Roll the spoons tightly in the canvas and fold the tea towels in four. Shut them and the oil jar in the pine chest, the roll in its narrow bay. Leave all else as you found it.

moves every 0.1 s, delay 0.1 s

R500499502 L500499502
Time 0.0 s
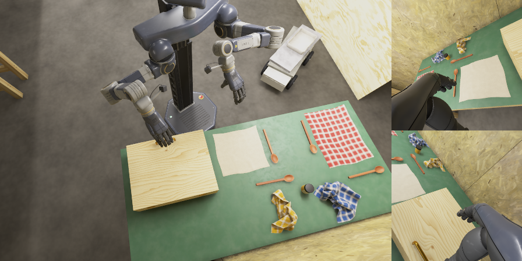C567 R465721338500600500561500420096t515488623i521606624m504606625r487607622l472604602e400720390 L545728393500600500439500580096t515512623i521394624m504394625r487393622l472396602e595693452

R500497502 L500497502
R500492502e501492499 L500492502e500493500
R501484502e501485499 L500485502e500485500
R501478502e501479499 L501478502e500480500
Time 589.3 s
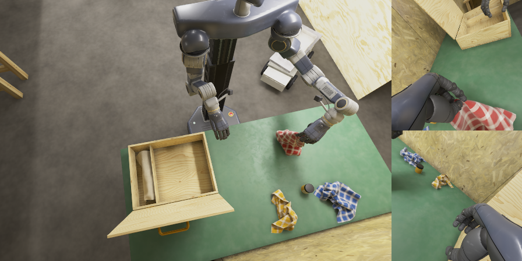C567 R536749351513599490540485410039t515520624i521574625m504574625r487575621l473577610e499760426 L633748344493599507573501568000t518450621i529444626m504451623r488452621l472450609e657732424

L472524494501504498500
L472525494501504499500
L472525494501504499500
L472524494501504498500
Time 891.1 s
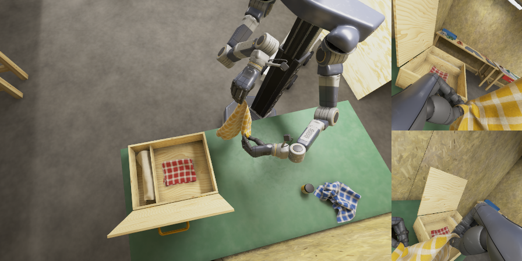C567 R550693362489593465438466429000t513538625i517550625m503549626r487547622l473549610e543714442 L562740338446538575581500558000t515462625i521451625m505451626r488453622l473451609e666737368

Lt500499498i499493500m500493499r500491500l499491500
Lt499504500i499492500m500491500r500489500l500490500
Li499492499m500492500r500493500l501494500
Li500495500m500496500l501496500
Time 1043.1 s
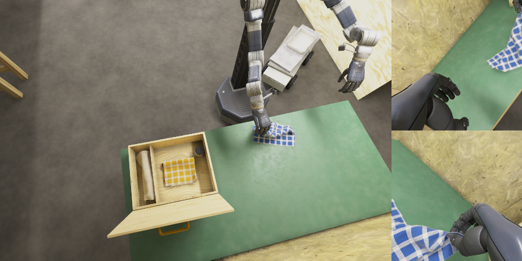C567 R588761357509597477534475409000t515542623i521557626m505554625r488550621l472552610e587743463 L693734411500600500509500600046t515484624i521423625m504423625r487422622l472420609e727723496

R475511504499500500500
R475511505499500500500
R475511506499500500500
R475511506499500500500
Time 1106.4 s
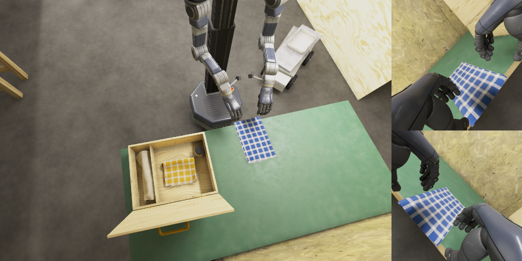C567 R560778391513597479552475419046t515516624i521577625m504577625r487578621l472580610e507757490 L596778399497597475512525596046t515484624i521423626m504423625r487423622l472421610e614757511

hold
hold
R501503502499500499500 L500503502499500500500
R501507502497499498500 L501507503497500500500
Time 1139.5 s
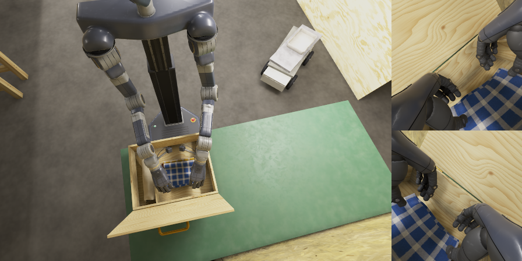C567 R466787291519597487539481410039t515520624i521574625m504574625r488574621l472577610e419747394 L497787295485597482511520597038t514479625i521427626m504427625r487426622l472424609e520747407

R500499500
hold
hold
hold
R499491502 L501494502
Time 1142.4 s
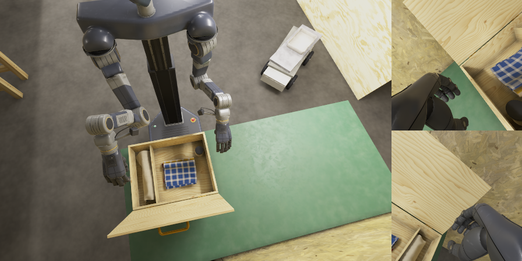C567 R433706288502600493521493402022t515530624i521566625m504567625r488566621l472568610e433721355 L532757336500598482492518598046t514483625i521423626m504422625r487422622l472420609e505750432

R489481500t501506499i500498500m500498500 L511499513500499499500
R494490501500501500500t500496502i500501502 L506499507
Rt500502500i500499500m500499500
Rt501510497i500494498m500497499
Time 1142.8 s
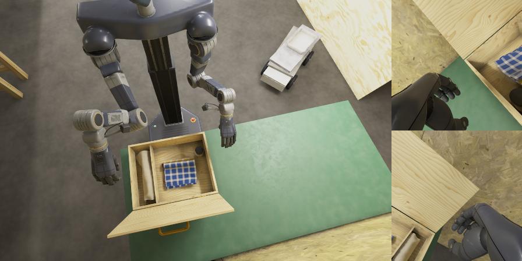C567 R428697287501600495518494402017t516533623i521565625m504566625r488565621l472567610e433714349 L537756342501598482490518598046t514483625i521423626m504422625r487422622l472420609e502750434

Rt500498501i500499500m500499501
Ri500501501m500499501
Rt499492502 L499499502
R499497501 L499497502
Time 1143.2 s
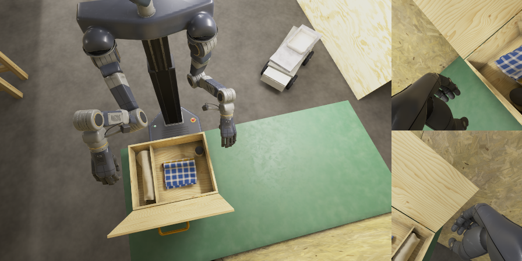C567 R429697287501600495518494402017t515532624i521564625m504564626r488565621l472567610e433714349 L537756342501598482490518598046t514483625i521423626m504422625r487422622l472420609e502750434

R499491501e500491500 L499492501e500492499
R499483501e500483500 L500483501e500483499
R500477501e500477499 L500477501e501479499
R500475502e500476498 L499474501e503480497
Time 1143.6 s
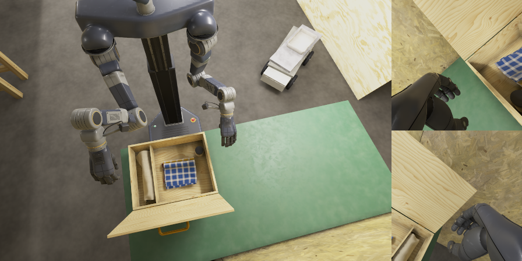C567 R428692287501600495518494402019t515530624i521564625m504564626r488565621l472567610e433707349 L537751342501598482490518598046t514483625i521423626m504422625r487422622l472420609e502744434

R500476502e500477498 L500476501e503480498
R499478501e500478499 L501478501e502480499
R499480501e500479500 L499480501e501480500
R500481501e500481500 L500481501e500480500
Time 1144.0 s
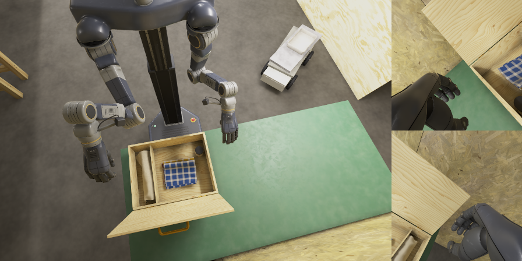C567 R428683287501600495518494402019t515530624i521564625m504564626r488565621l472567610e433700348 L537742342501598482490518598046t514483625i521423626m504422625r487422622l472420609e503737433

R500486501e499484503 L499486501e497479502
R499493502 Le497487502
hold
R500500501
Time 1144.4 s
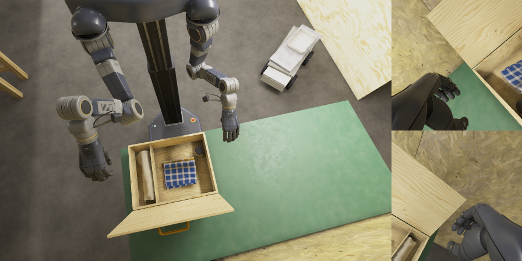C567 R428677287501600495518494402019t515530624i521564625m504564626r488565621l472567610e433694349 L537736342501598482490518598046t514483625i521423626m504422625r487422622l472420609e502729434

L500498501
hold
hold
B505505500
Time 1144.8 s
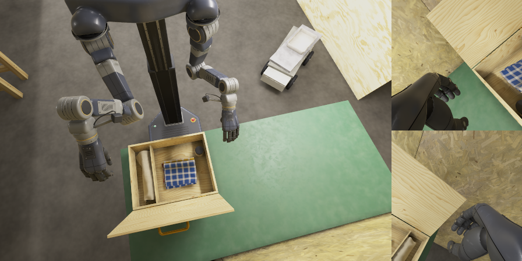C567 R429677287501600495518494402019t515530624i521564625m504564626r488565621l472567610e433694349 L537737342501598482490518598046t514483625i521423626m504422625r487422622l472420609e502730434

B513515501
B523526502
R507501497501500501500 B531534503
B537540504
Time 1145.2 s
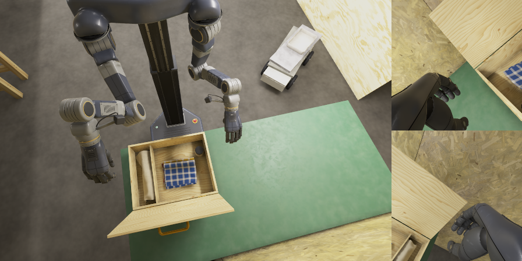C567 R436677283502600494518494402019t515530624i521564625m504564626r488565621l472567610e444694342 L544736338502598482490518598046t514483625i521423626m504422625r487422622l472420609e513730427

B540544504
B540545503
B538543503
B534539503
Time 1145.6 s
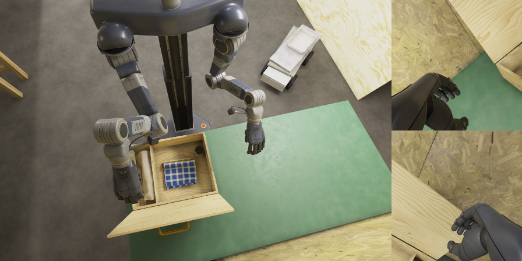C567 R462678267501600495520495402019t515530624i521564625m504564626r488565621l472567610e468694329 L570737324501598482489518598046t514483625i521423626m504422625r487422622l472420609e535730414

B528532503
B521523502
B512512501
hold
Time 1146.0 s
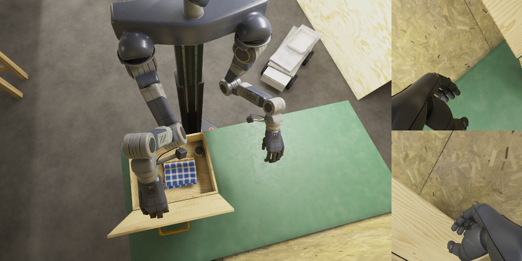C567 R479677259500600495520495402019t515530624i521564625m504564626r488565621l472567610e480694321 L585737316501598482488518598046t514483625i521423626m504422625r487422622l472420609e547730408

hold
hold
hold
R505500499
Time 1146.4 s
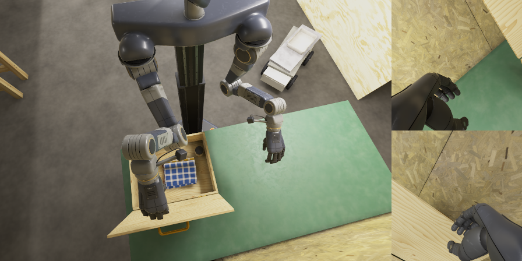C567 R476677260501600495520495402019t515530624i521564625m504564626r488565621l472567610e480694321 L583736317502598482488518598046t514483625i521423626m504422625r487422622l472420609e547730408

hold
hold
hold
hold
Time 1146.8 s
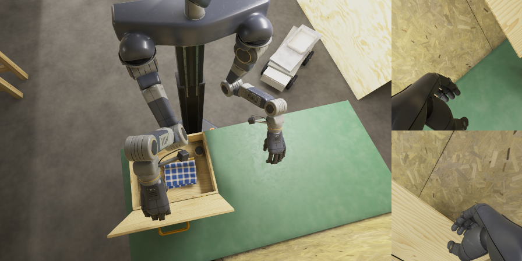C567 R478677258501600495520495402019t515530624i521564625m504564626r488565621l472567610e480694321 L585737316502598482488518598046t514483625i521423626m504422625r487422622l472420609e548730407

R499500498501500500500
R502502492504500501500 L499499501
R506504485506500501500
R508505481507500501500
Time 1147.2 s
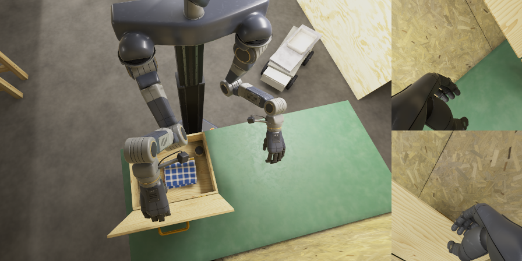C567 R478678257500600498520498402019t515530624i521564625m504564626r488565621l472567610e480692320 L584736317502598482488518598046t514483625i521423626m504422625r487422622l472420609e548730407

R507505480508500501500
R506504480507500502500
R506504481507500502500
R506505481507501501500
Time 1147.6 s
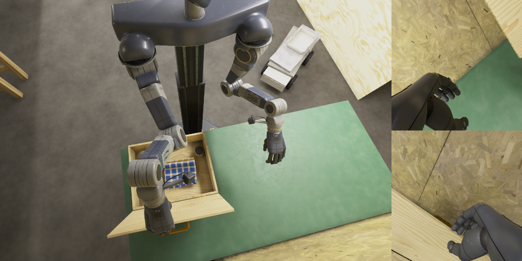C567 R482681247498599511520511403019t515530624i521564625m504564626r488565621l472567610e479683315 L585736316502598482488518598046t514483625i521423626m504422625r487422622l472420609e548730407

R507505480507501501500
R507505481507500501500
R505503485506500501500
R504502490504500501500
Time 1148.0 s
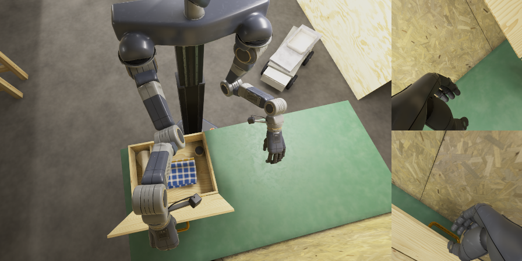C567 R484683240496598522519522404019t515530624i521564625m504564626r488565621l472567610e478676312 L584736316502598482488518598046t514483625i521423626m504422625r487422622l472420609e548730407

R502501496
hold
hold
hold
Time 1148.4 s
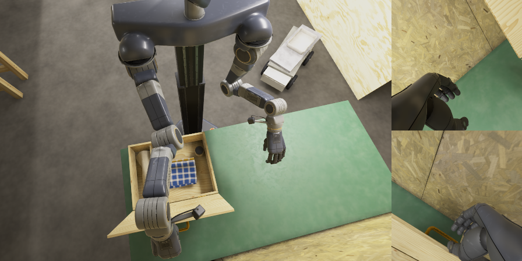C567 R485683237495597525519526405019t515530624i521564625m504564626r488565621l472567610e477672310 L584736316502598482488518598046t514483625i521423626m504422625r487422622l472420609e547730407

hold
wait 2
R500500501
hold
hold
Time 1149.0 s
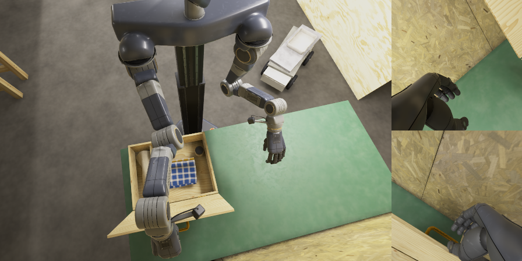C567 R486684237495597525519526405019t515530624i521564625m504564626r488565621l472567610e477672311 L584736316502598482488518598046t514483625i521423626m504422625r487422622l472420609e548730407

hold
R499500502
R500503501501500500500
R500505500
R500505500
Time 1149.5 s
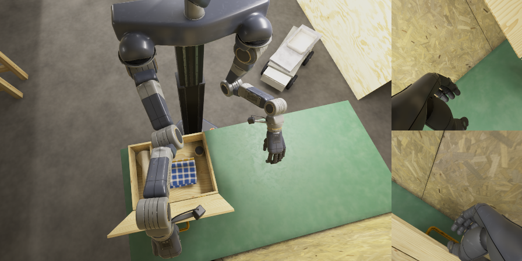C567 R486685237495596526519527406019t515530624i521564625m504564626r488565621l472567610e477672311 L584736316502598482488518598046t514483625i521423626m504422625r487422622l472420609e548730407

R500505500
R500504500501499500500
R500504500
R500505500
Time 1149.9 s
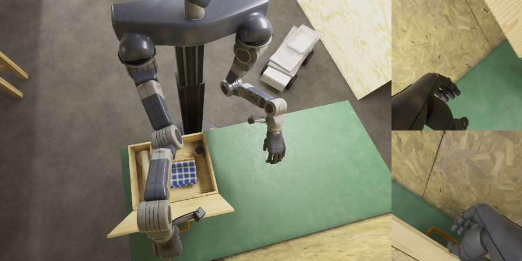C567 R486687236495596527520528406019t515530624i521564625m504564626r488565621l472567610e477672310 L584736316502598482488518598046t514483625i521423626m504422625r487422622l472420609e548730407

R500506500501500501500
R500505500
R500504500
R500505500
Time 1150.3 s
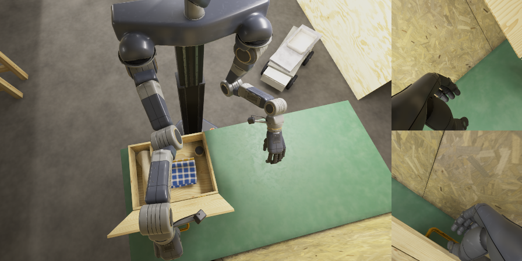C567 R486690235494596528520529406019t515530624i521564625m504564626r488565621l472567610e477673310 L584736316502598482488518598046t514483625i521423626m504422625r487422622l472420609e548730407

R500505500501500500500
R500505500
R500504500501500500500
R500505501501499500500
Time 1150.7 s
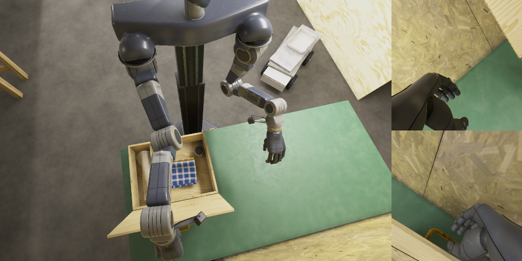C567 R486692235494595530520530407019t515530624i521564625m504564626r488565621l472567610e476673310 L584736316502598482488518598046t514483625i521423626m504422625r487422622l472420609e548730407

R500504501501499500500
R500505501502500500500
R499505501
R499505502502500501500
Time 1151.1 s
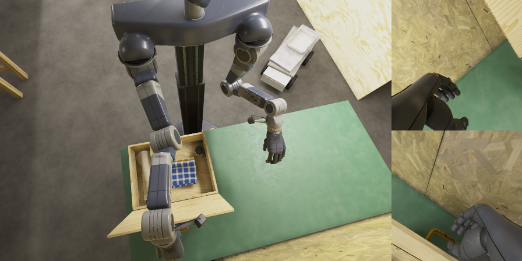C567 R486695235494595532520532408019t515530624i521564625m504564626r488565621l472567610e476672310 L584736316502598482488518598046t514483625i521423626m504422625r487422622l472420609e548730407

R499505503502500501500
R499505502502500501500
R499505502503500500500
R499504503503500500500
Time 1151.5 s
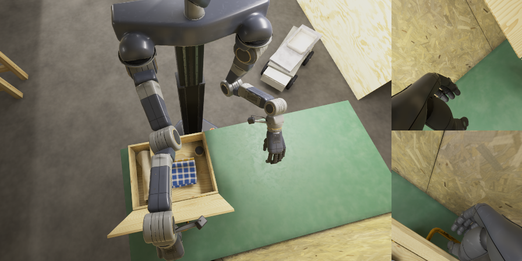C567 R486697235492593535520536409019t515530624i521564625m504564626r488565621l472567610e475672310 L584736316502598482488518598046t514483625i521423626m504422625r487422622l472420609e548730407

R499505503502500501500
R499506503502500501500
R500505503503500500500
R500504503503500500500
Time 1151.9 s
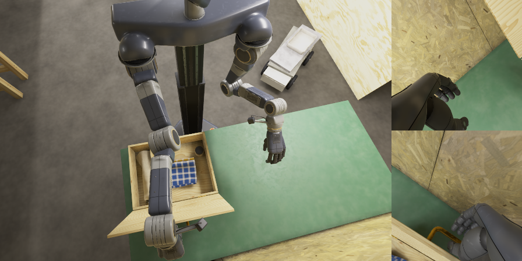C567 R486699236492592539520540410019t515530624i521564625m504564626r488565621l472567610e475671310 L584736316502598482488518598046t514483625i521423626m504422625r487422622l472420609e548730407

R499502502
hold
hold
R500499502
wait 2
